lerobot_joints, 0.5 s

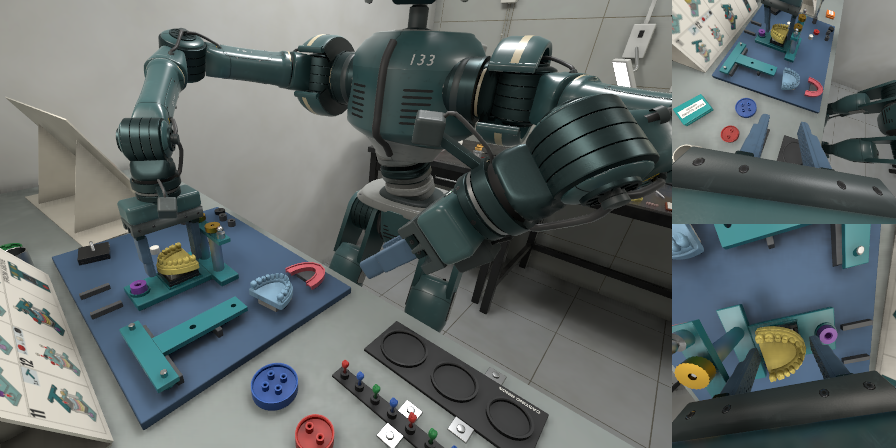R joints 100 31 -117 84 -79 69 146, 521 -175 914, 0 0 -100, 99 -12 0, 69. L joints 87 64 -86 99 128 -67 118, 461 197 1041, 0 -71 -71, -100 0 0, 41. Torso joints 412. Base. Camera 759 342 1249, -72 -52 -46, -60 80 3
{"right_j1.pos": 99.9, "right_j2.pos": 31.1, "right_j3.pos": -117.3, "right_j4.pos": 84.3, "right_j5.pos": -78.7, "right_j6.pos": 69.3, "right_j7.pos": 146.1, "right_grip.pos": 63, "left_j1.pos": 86.8, "left_j2.pos": 64.1, "left_j3.pos": -85.6, "left_j4.pos": 99.1, "left_j5.pos": 127.5, "left_j6.pos": -67.3, "left_j7.pos": 117.5, "left_grip.pos": 37, "t1.pos": 411.8, "forward.pos": 0.0, "left.pos": 0.0, "turn_left.pos": 0.0}

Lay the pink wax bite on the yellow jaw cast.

{"right_j1.pos": 107.7, "right_j2.pos": 32.1, "right_j3.pos": -112.7, "right_j4.pos": 88.2, "right_j5.pos": -74.3, "right_j6.pos": 77.9, "right_j7.pos": 141.1, "right_grip.pos": 63, "left_j1.pos": 86.8, "left_j2.pos": 64.1, "left_j3.pos": -85.6, "left_j4.pos": 99.1, "left_j5.pos": 127.5, "left_j6.pos": -67.3, "left_j7.pos": 117.5, "left_grip.pos": 37, "t1.pos": 411.8, "forward.pos": -0.1, "left.pos": -0.2, "turn_left.pos": 0.0}
